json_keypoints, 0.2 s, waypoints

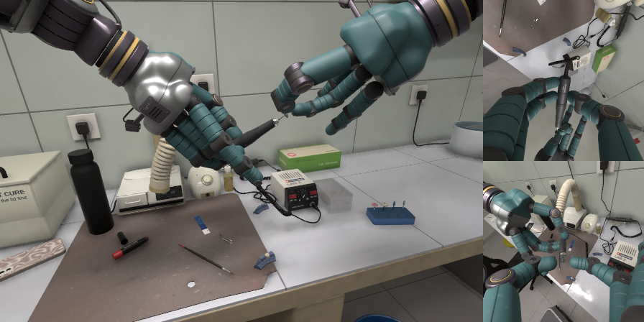R 702 10 1096, 53 63 -57, 57 -76 -31, 26, tips 0 -29 208, 37 164 207, 0 26 211, -37 164 207. L 769 105 1029, 15 -72 -67, 90 -19 40, 20, tips 0 23 231, 37 -21 234, 0 -25 234, -37 -124 232. Camera 245 223 1198, 90 -23 -38, -26 -96 -4
{"right": {"points": [638.6, -65.3, 1164.2, 689.1, 27.6, 1102.8, 715.6, -7.8, 1088.6], "thumb": [0.0, -28.7, 207.8], "index": [36.8, 164.0, 206.6], "middle": [0.0, 26.1, 210.5], "ring": [-36.8, 164.0, 206.6]}, "left": {"points": [751.0, 191.5, 1110.0, 786.4, 100.8, 1037.1, 750.7, 108.4, 1021.2], "thumb": [0.0, 22.7, 231.3], "index": [36.8, -20.7, 233.5], "middle": [0.0, -25.4, 234.3], "ring": [-36.8, -124.1, 232.3]}}

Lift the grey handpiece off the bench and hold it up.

{"right": {"points": [638.4, -61.5, 1156.5, 690.5, 31.1, 1096.1, 716.8, -4.5, 1082.1], "thumb": [0.0, -29.1, 207.9], "index": [36.9, 163.6, 207.1], "middle": [0.0, 26.2, 210.3], "ring": [-36.9, 163.6, 207.1]}, "left": {"points": [750.9, 191.7, 1110.5, 779.5, 102.2, 1034.8, 757.2, 107.0, 1024.9], "thumb": [0.0, -3.3, 219.3], "index": [36.9, -3.2, 226.5], "middle": [0.0, -0.5, 224.3], "ring": [-36.9, -124.9, 232.4]}}
